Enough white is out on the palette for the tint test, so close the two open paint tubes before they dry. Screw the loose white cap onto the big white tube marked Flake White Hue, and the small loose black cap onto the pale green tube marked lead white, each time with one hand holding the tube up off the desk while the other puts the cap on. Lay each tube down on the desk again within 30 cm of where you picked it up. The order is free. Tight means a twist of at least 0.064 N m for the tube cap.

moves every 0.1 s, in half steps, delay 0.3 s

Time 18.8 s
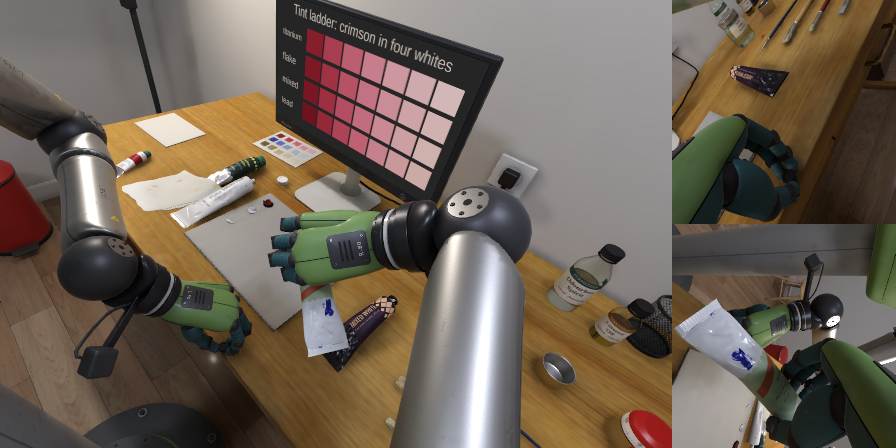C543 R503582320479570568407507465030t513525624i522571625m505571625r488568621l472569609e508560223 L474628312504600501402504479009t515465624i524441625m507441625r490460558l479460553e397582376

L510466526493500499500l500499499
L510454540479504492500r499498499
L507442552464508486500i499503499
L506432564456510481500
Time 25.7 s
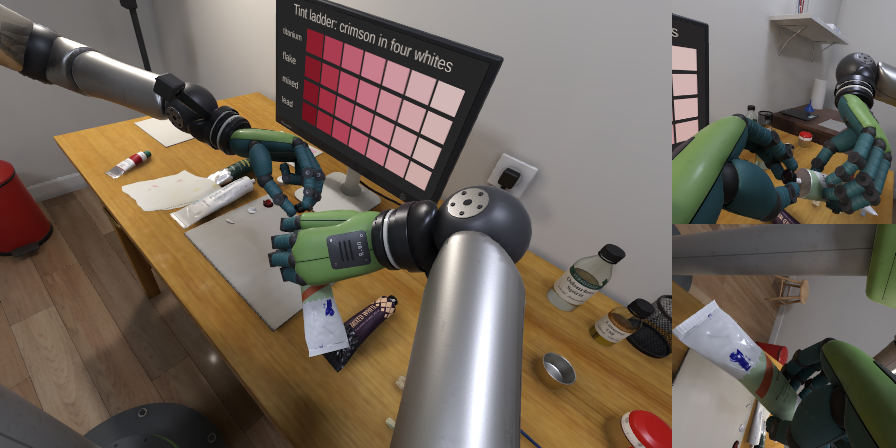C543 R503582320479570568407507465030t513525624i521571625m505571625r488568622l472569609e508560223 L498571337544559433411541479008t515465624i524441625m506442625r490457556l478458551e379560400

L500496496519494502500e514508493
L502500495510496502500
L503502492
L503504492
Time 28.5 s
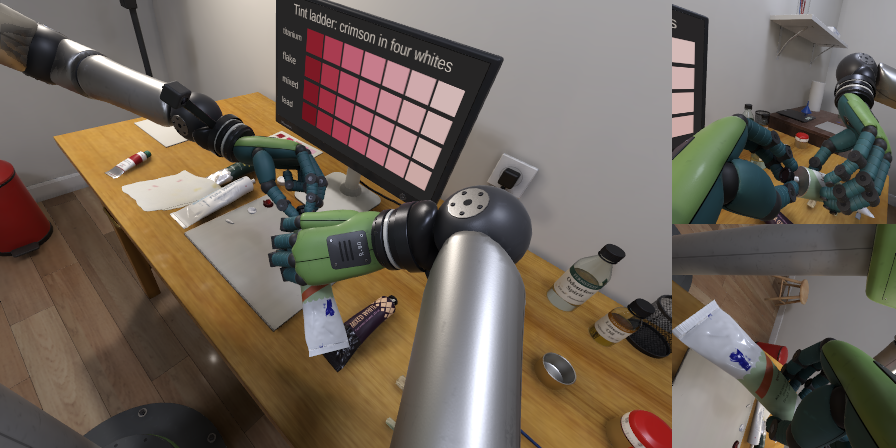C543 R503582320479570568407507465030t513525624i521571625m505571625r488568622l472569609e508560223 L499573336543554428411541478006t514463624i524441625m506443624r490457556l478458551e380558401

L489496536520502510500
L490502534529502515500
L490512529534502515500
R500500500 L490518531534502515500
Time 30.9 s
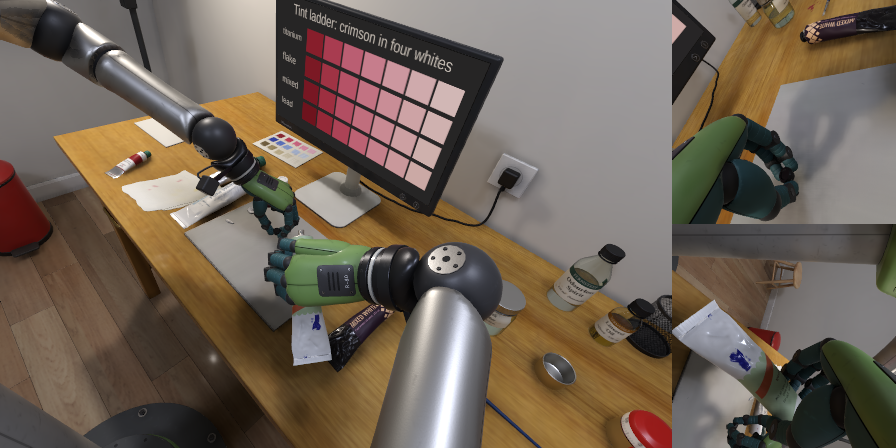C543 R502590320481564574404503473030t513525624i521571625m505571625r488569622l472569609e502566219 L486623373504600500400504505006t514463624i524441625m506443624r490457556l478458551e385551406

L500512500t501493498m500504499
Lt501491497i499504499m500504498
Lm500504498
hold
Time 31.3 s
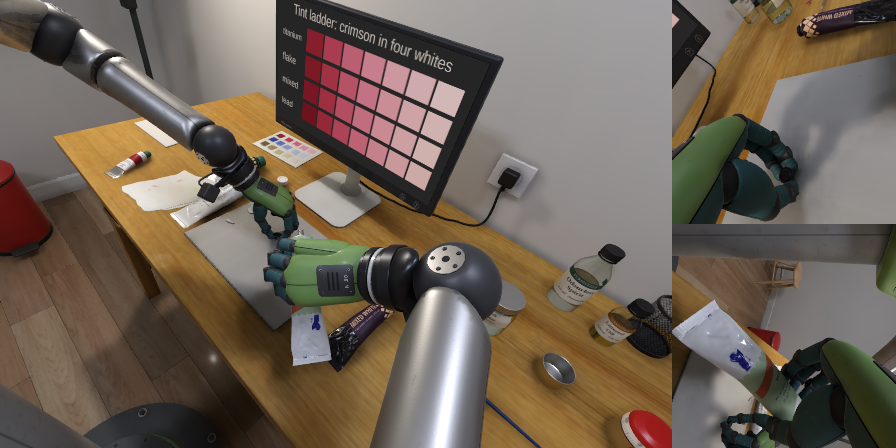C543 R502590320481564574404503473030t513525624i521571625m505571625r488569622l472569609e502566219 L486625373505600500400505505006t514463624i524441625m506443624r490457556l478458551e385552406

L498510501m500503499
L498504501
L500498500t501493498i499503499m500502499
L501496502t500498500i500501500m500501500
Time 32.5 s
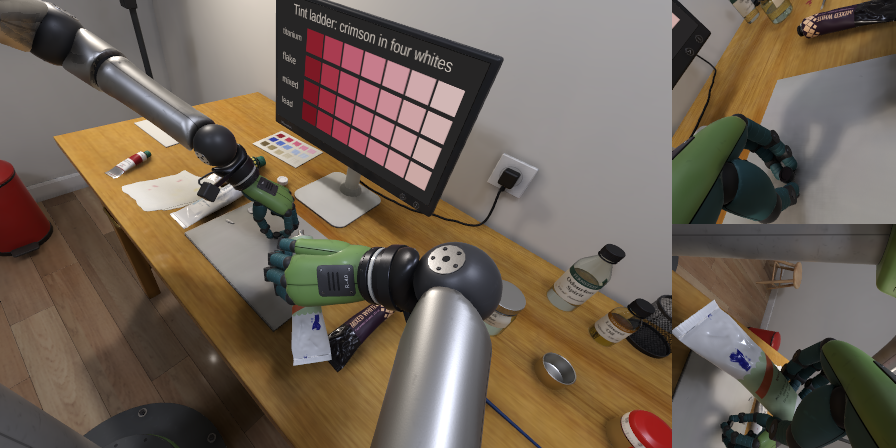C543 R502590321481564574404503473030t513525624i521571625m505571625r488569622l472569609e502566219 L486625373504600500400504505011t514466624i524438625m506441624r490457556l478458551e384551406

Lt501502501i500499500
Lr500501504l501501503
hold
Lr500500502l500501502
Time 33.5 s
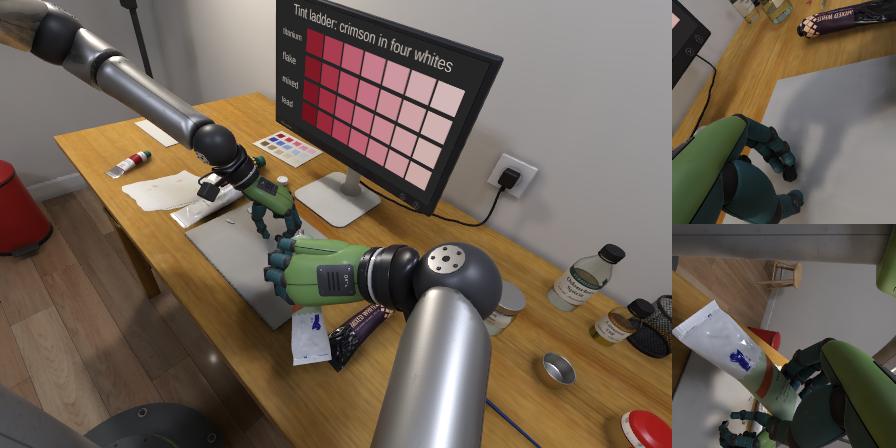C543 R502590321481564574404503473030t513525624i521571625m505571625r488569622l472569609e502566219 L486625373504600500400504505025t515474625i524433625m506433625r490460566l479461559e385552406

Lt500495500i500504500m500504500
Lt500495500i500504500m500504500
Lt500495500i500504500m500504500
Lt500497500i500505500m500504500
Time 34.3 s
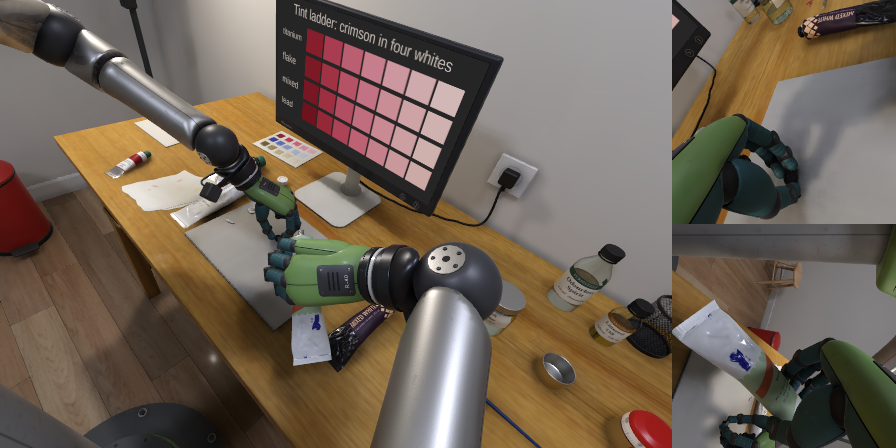C543 R502590320481564574404503473030t513525624i521571625m505571625r488569622l472569609e502566219 L487625373504600500400504505011t515466625i524440626m506440626r490460566l479461559e385552406

Li498509497r500500497l501499498
Lt501486495m500507497r500500497l501499498
Lr500500497l500500498
Rt501516496i499490498r501498500 Lr500500497l500500498
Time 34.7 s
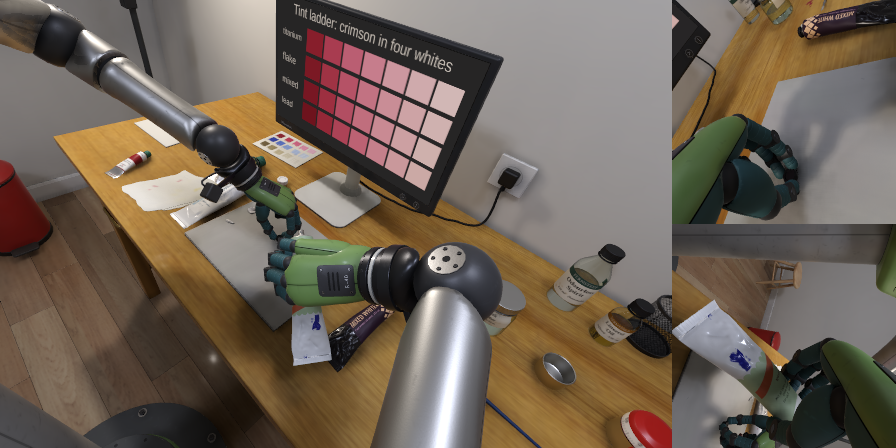C543 R502590320481564574404503473030t513525624i521571625m505571625r488569622l472569609e502566219 L487625373504600500400504505008t516463624i524439625m506440625r490460563l479460556e385552406

hold
L498504501r500499497l500499498
L498506501
L500506500
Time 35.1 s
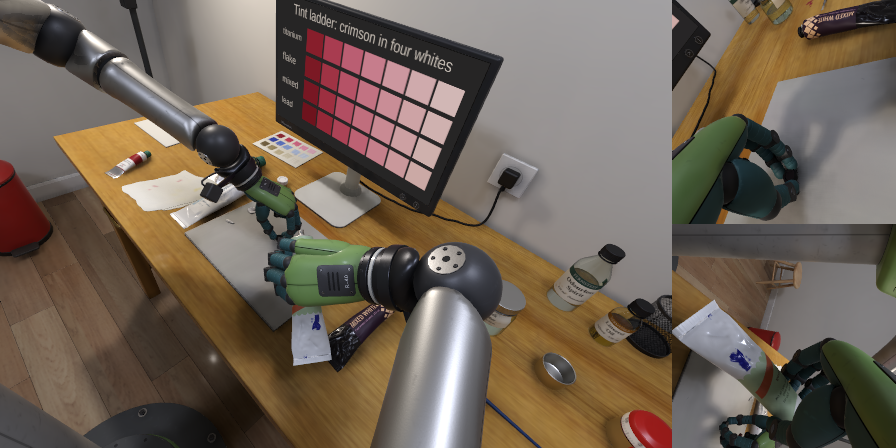C543 R502590320481564574404503473030t513525624i521571625m505571625r488569622l472569609e502566219 L487625373504600500400504505008t515463624i524439625m507441625r490460560l479460554e385552406

L500508500m499507497r500499499l500499499
hold
hold
L498502501r500499499
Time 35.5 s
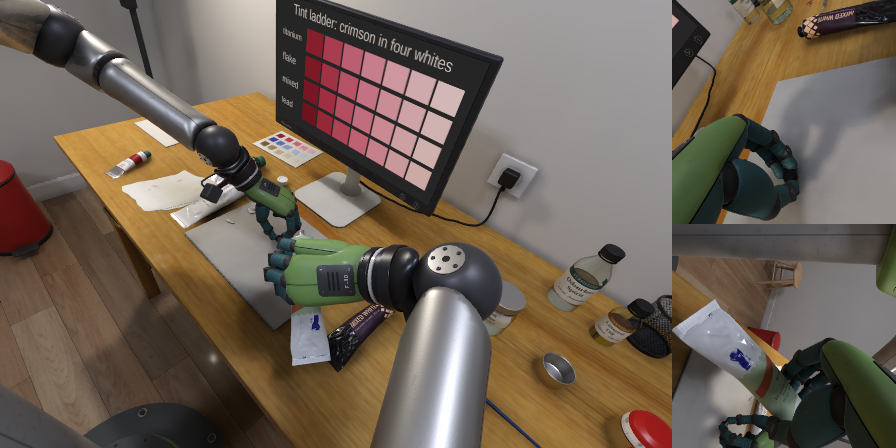C543 R502590320481564574404503473030t513525624i521571625m505571625r488568622l472569609e502566219 L487625373505600500400505505008t515463624i524439625m506441625r490459557l478459552e385552405

L498496501
L500486500
L502480499
L500486500
hold
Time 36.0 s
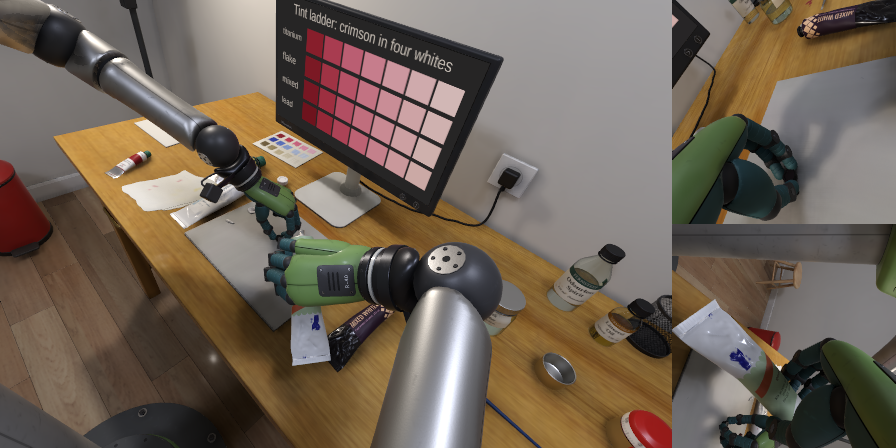C543 R502590320481564574404503473030t513525624i521571625m505571625r488568622l472569609e502566219 L487625373504600500400504505008t515463624i524439625m506441624r490458556l478458551e385552406

hold
hold
L502508499
L502516499
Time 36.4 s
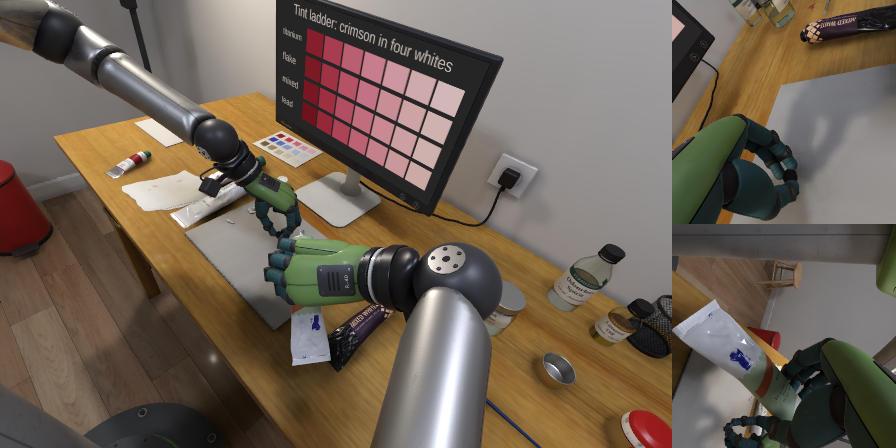C543 R502590320481564574404503473030t513525624i521571625m505571625r488568622l472569609e502566219 L487622373504600500400504505008t515463624i524439625m506441624r490458556l478458551e385551406

L502516499
L500512500t501489497i499507498m500505498
L500506500t500496499i500502499m500502499
Lt500501500i500499500m500499500
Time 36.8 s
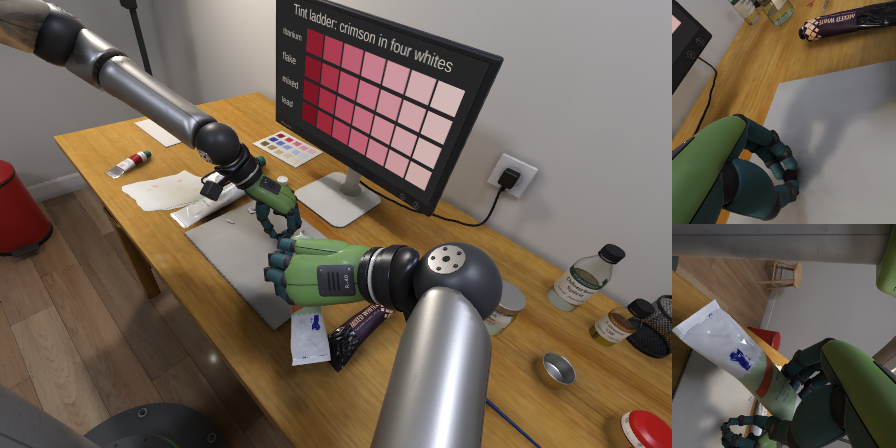C543 R502590321481564574404503473030t513525624i521571625m505571625r488568622l472569609e502566219 L487625373504600500400504505008t515463624i524439625m506441624r490458556l478458551e385552405

Li500498500m500499500
Lt500502500i500498500m500498500
Lt500503500i500498500m500498500
hold
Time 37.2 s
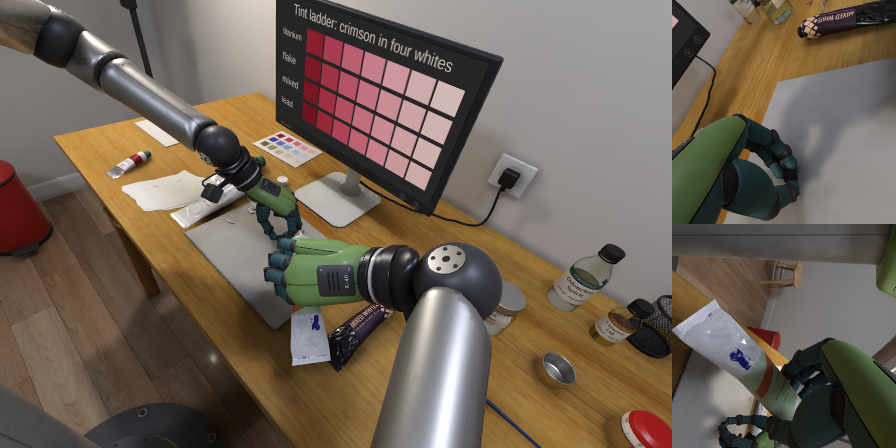C543 R502590320481564574404503473030t513525624i521571625m505571625r488568622l472569609e502566219 L488625373504600500400504505010t515464624i524438625m506440625r490458556l478458551e386552405

Rr500497499 Lt500503500
L500502500t500504501
L500504500i500501500
L500506500t500502501i500502500m501502500r500502510l501503509
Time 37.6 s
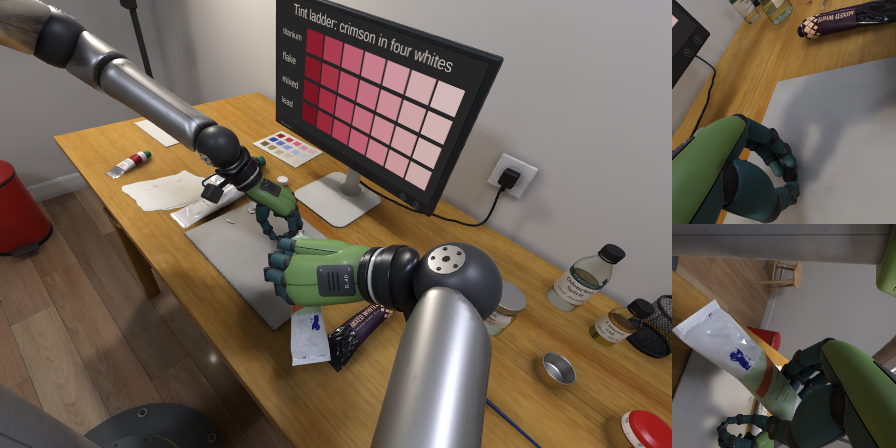C543 R502590320481564574404503473030t513525624i521571625m505571625r488568622l472569609e502566219 L488625373504600500400504505013t515465623i524436625m506437625r490458556l478458551e386552405

Lt500499501i500505500m501504500
L498508501
Lt500503501i500505500m500499500
Lt501497499i499502499m500502499l500500499
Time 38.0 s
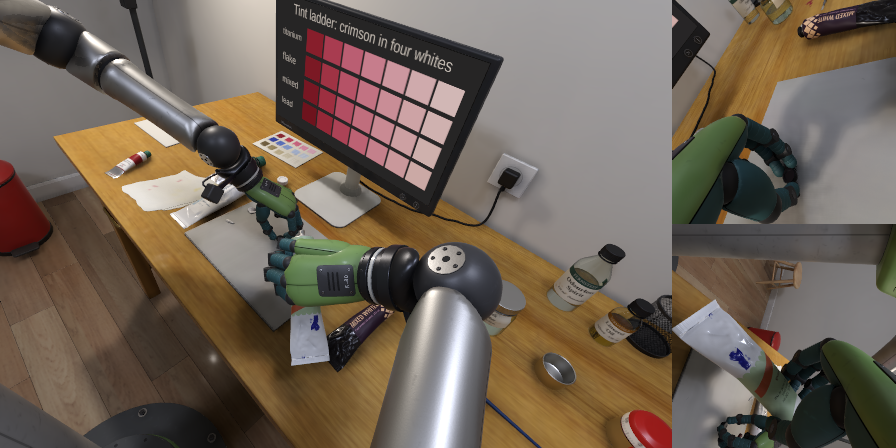C543 R502590320481564574404503473030t514525624i521571625m505570625r488568621l472569609e502566219 L488625373504600500400504505013t515465623i524437625m506438625r490459562l479461556e386552405

Lt501490497i498505498m499505498r500500497l500500497
Lt502484495i498507497m499508497l501500497
Lt502485495m500506497r500500497l501499497
L500508500i499508497m500506498r500500497l501499497
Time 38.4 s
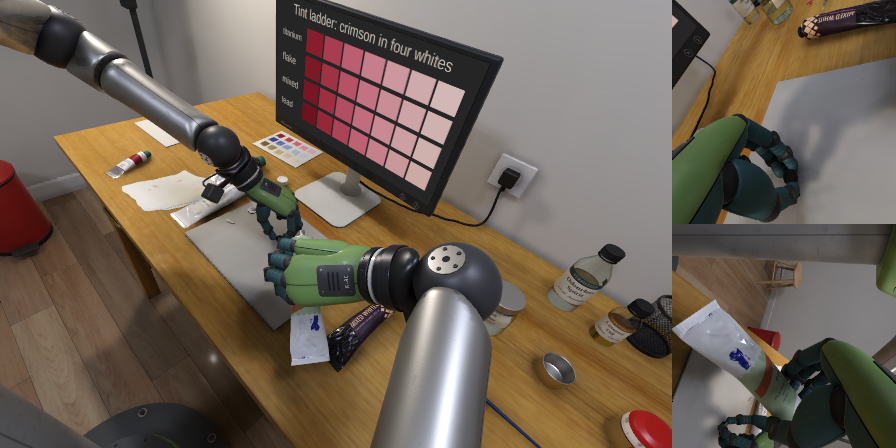C543 R502590320481564574404503473030t514525624i521571625m505570625r488568621l472569609e502566219 L488625373504600500400504505010t515465624i524439625m506440625r490460565l479461559e386552405

Lr500500497
Rt499516496r500498500 Lr500500497l500500498
Lr500500497l500500498
L500500500
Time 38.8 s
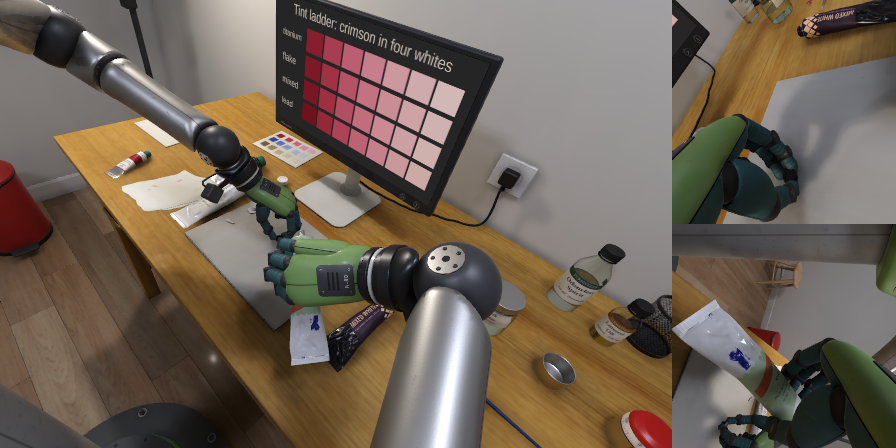C543 R502590320481564574404503473030t514525624i521571625m505570625r488568621l472569609e502566219 L487625373504600500400504505008t515464624i524440625m506442625r490460561l479460555e386552405

L500492500r500499498l500499498
L502474499
L502454499
L503434501495500498500t501485495r499499499l500499499
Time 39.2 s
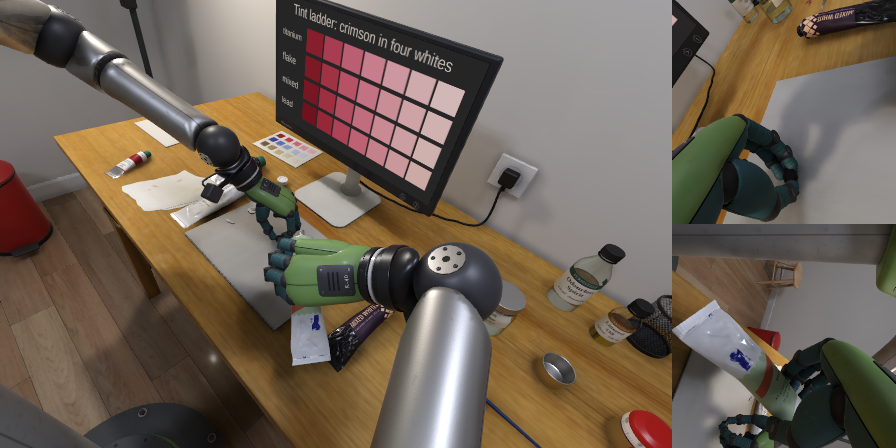C543 R502591320481564574404503473030t513525624i521571625m505571625r488568622l472569609e502566219 L487625373504600500400504505008t515463623i524440625m506442625r491460558l479460553e386552405

L502418499486500498500
L501404497473502495500
L503398496461502492500i498509497r500499499
L505396493451500490500
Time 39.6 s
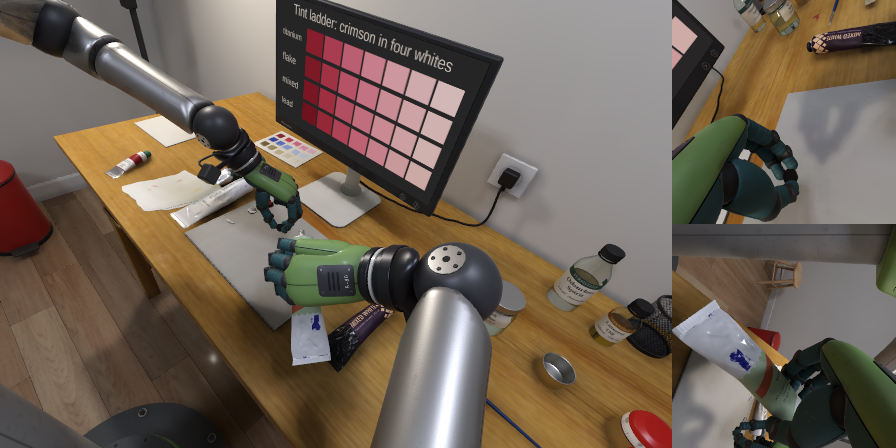C543 R502591320481564574404503473030t513525624i521571625m505571625r488568622l472569609e502566219 L488614372505600497400505505007t515463623i524440625m506442625r490458557l479459551e384548407

L507400486447500490500
L509412478439502489500
L513424472435500489500
L514444469437488497500
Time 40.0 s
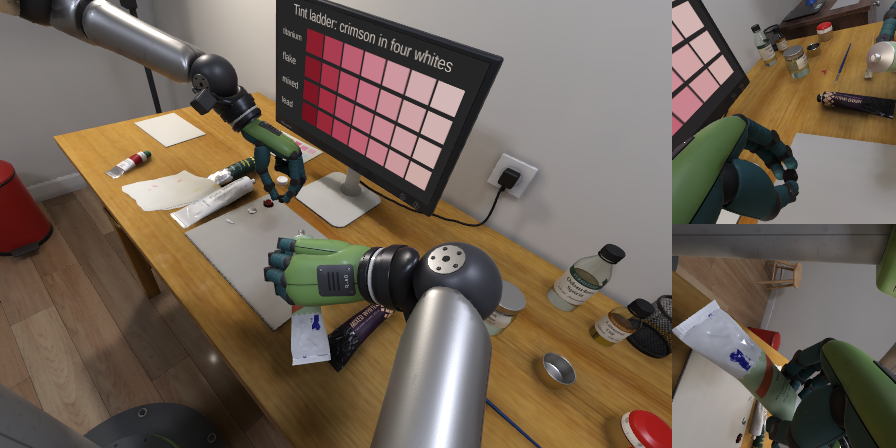C543 R502590321481564574404503473030t513525624i521571625m505571625r488568622l472569609e502566219 L488592369511594467401513504007t514463624i524440625m506442625r490458556l478458551e379538412

L513464467441478511500
L510480469448472525500e507498501
L509490472455470535500e515478508
L508494474466470541500e524462513
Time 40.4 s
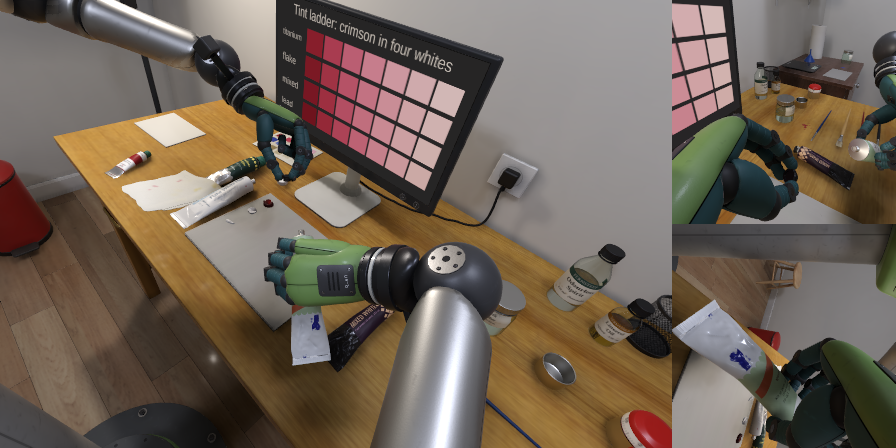C543 R502590320481564574404503473030t513525624i521571625m505571625r488568622l472569609e502566219 L491575361518566427402514489007t514463624i524440625m506442625r490457556l478458551e376538411

L508496476478472542500
L508498476484472545500
L508500476487470551500
L511502477488468554500
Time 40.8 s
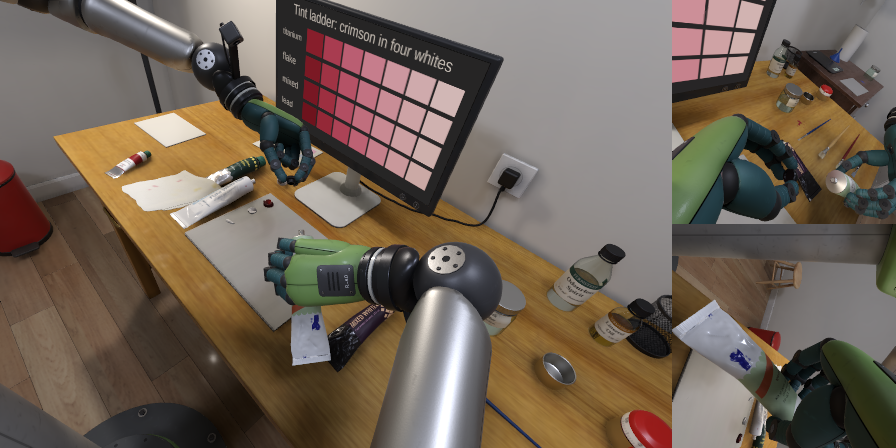C543 R502591320481564574404503473030t513525624i521571625m505571625r488568622l472569609e502566219 L493573355519551416406485470007t514463624i524440625m506442625r490457556l478458551e379533413

L511504477486466555500
L511506477487466557500e563494497
L510508480487466557500e568490494
L508508480487466557500
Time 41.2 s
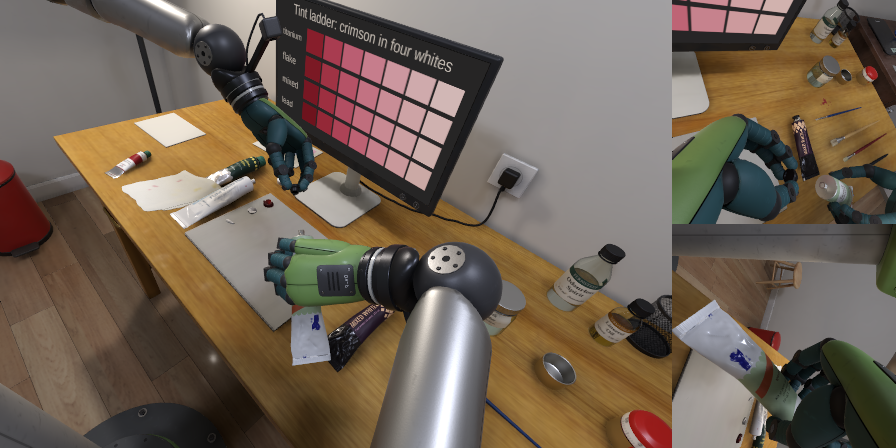C543 R502590320481564574404503473030t513525624i521571625m505571625r488568622l472569609e502566219 L495573350519550415428449454007t514463624i524440625m506442625r490457556l478458551e388529414

L507508483487466557500
L507508486487468557500
L507508486487468557500
L506506488487466557500
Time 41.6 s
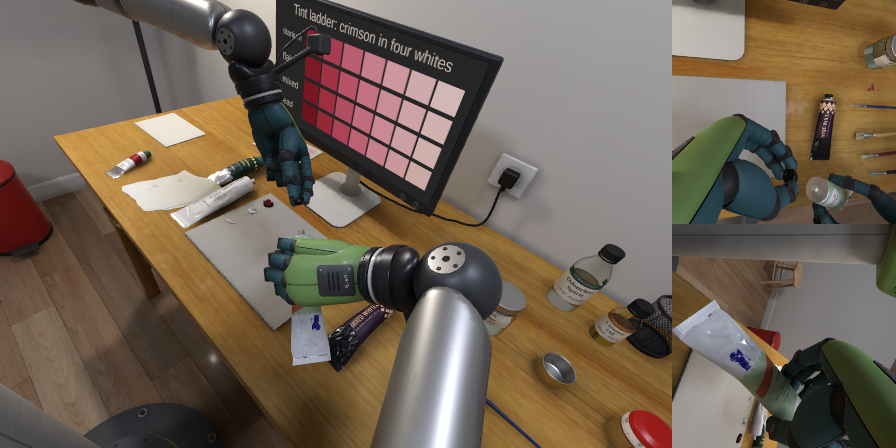C543 R502590321481564574404503473030t513525624i521571625m505571625r488568622l472569609e502566219 L497575345520549415469421447007t514463624i524440625m506442625r490457556l478458551e401528413

L505506491487466557500e555494480
L504506494487468557500e550494480
L502504495487468557500e549490481
L501504497488470550500e539492484
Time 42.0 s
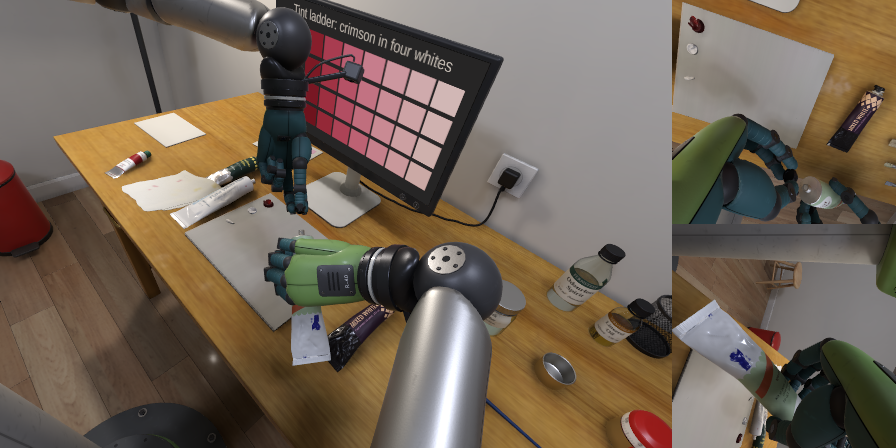C543 R502590320481564574404503473030t513525624i521571625m505571625r488568622l472569609e502566219 L498576343520549415519413454007t514463624i524440625m506442625r490457556l478458551e415528409

L502502499492476539500
L500502500494486525500
L501500497498494510500
hold
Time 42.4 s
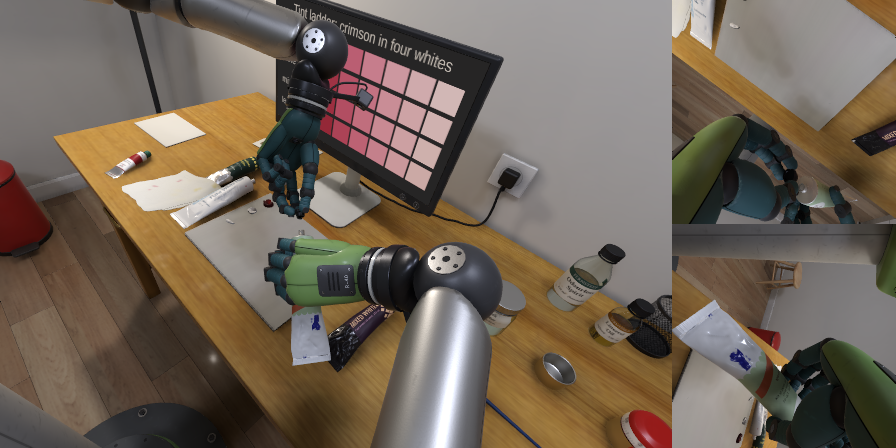C543 R502590320481564574404503473030t513525624i521571625m505571625r488568622l472569609e502566219 L498577342520549415560426471007t514463624i524440625m506442625r490457556l478458551e425526406

L500500500500500500500
hold
L502500499498502501500
L505502496495508503500
